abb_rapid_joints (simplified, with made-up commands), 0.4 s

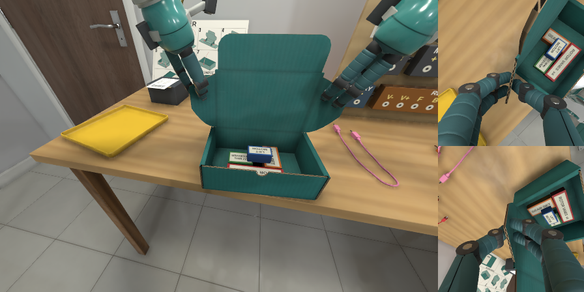R joints 66 54 -50 103 72 -76 -93, 521 -130 160, 29 28 -91, -86 49 -12, 0, tips 0 -8 146, 12 5 146, -12 9 146. L joints 85 61 -77 110 -105 62 -69, 499 122 156, 32 -23 -92, -76 -64 -11, 0, tips 0 8 145, 12 -5 146, -12 -8 147. Torso joints 483. Base. Head 12 38. Camera 193 18 271, 77 16 -62, 21 -98 0
T_ROB_R: MoveAbsJ [66.3,53.9,-50.3,103.4,72.3,-75.6,-92.7], v10, fine, tool0;
T_ROB_R: g_MoveTo 0.0;
T_ROB_R: Set_thumb [0.0,-8.1,145.5];
T_ROB_R: Set_index [11.5,5.2,145.8];
T_ROB_R: Set_middle [-11.5,8.9,146.2];
T_ROB_L: MoveAbsJ [84.6,60.7,-77.2,110.3,-104.9,61.9,-69.4], v10, fine, tool0;
T_ROB_L: g_MoveTo 0.0;
T_ROB_L: Set_thumb [0.0,7.9,144.9];
T_ROB_L: Set_index [11.5,-5.5,145.8];
T_ROB_L: Set_middle [-11.5,-8.5,147.1];
Set_torso [482.7];
Set_base [0.0,0.0,0.0];
Set_head [11.9,38.1];

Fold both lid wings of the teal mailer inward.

T_ROB_R: MoveAbsJ [61.7,53.8,-47.4,109.5,67.5,-75.0,-66.3], v80, fine, tool0;
T_ROB_R: Set_thumb [0.0,7.9,137.2];
T_ROB_R: Set_index [11.5,-4.1,141.5];
T_ROB_R: Set_middle [-11.5,-3.2,140.8];
T_ROB_L: MoveAbsJ [81.3,60.4,-74.5,115.3,-111.2,62.6,-41.1], v60, fine, tool0;
T_ROB_L: Set_thumb [0.0,-6.1,138.0];
T_ROB_L: Set_index [11.5,4.4,141.2];
T_ROB_L: Set_middle [-11.5,6.5,140.1];
Set_base [-0.1,-0.1,0.0];
Set_head [11.8,38.2];
